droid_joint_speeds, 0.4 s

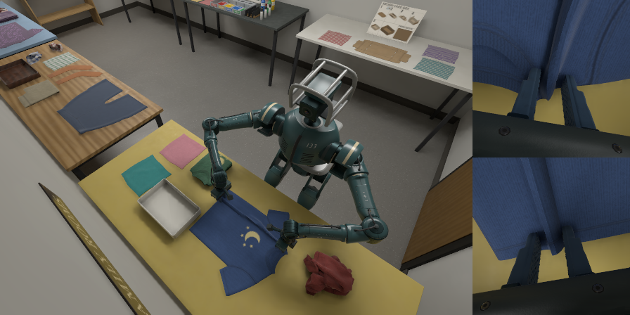R joints 83 46 -96 101 83 -80 -34, 461 -207 15, 1 0 -100, 100 -1 1, 26. L joints 85 44 -98 102 84 -79 -31, 457 189 14, 1 0 -100, -100 -1 -1, 26. Torso joints 328. Base. Camera 846 252 1125, -46 -41 -78, -65 76 -2

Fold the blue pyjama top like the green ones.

[0.00, -0.01, 0.00, -0.01, 0.00, -0.01, 0.00, 0.80, 0.00, -0.01, 0.00, 0.00, -0.01, -0.01, 0.01, 0.80, 0.000, 0.000, 0.000, 0.000]
